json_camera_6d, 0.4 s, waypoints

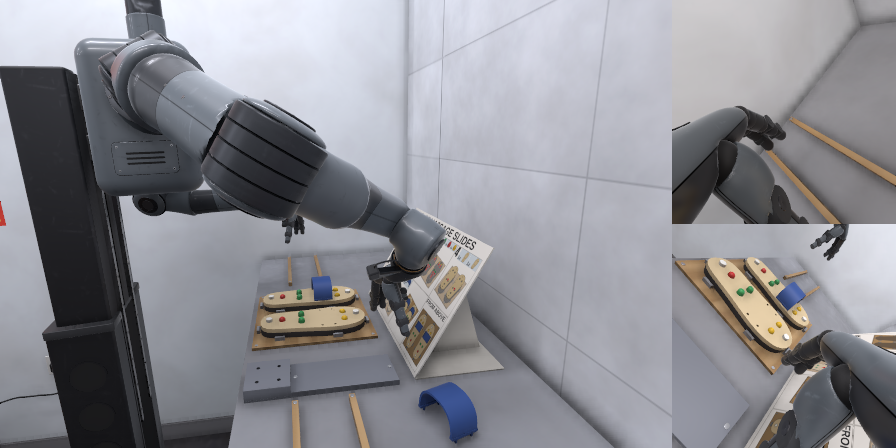R 112 188 761, 12 95 27, -33 -22 92, 96, tips 17 -12 122, 29 105 124, 6 107 125, -13 40 67. L -143 37 1260, 2 97 23, -22 23 -95, 96, tips 16 13 122, 29 -106 123, 6 -107 125, -13 -40 67. Base. Camera 479, -3 -97 -23
{"right": {"position": [0.112, 0.188, 0.761], "rotation": [-0.937, 0.199, -0.286, -0.327, -0.220, 0.919], "gripper": 0.096, "thumb": [0.017, -0.012, 0.122], "index": [0.029, 0.105, 0.124], "middle": [0.006, 0.107, 0.125], "ring": [-0.013, 0.040, 0.067]}, "left": {"position": [-0.143, 0.037, 1.260], "rotation": [0.976, 0.030, -0.214, -0.216, 0.227, -0.950], "gripper": 0.096, "thumb": [0.016, 0.013, 0.122], "index": [0.029, -0.106, 0.123], "middle": [0.006, -0.107, 0.125], "ring": [-0.013, -0.040, 0.067]}, "base": [0.000, 0.000, 0.000]}

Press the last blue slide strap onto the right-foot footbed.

{"right": {"position": [0.185, 0.229, 0.622], "rotation": [-0.910, 0.138, -0.391, -0.412, -0.197, 0.890], "gripper": 0.096, "thumb": [0.017, -0.013, 0.122], "index": [0.029, 0.106, 0.124], "middle": [0.006, 0.107, 0.125], "ring": [-0.013, 0.040, 0.067]}, "left": {"position": [-0.143, 0.037, 1.260], "rotation": [0.976, 0.031, -0.214, -0.216, 0.227, -0.950], "gripper": 0.096, "thumb": [0.016, 0.013, 0.122], "index": [0.030, -0.107, 0.123], "middle": [0.006, -0.107, 0.124], "ring": [-0.013, -0.040, 0.067]}, "base": [0.000, 0.000, 0.000]}
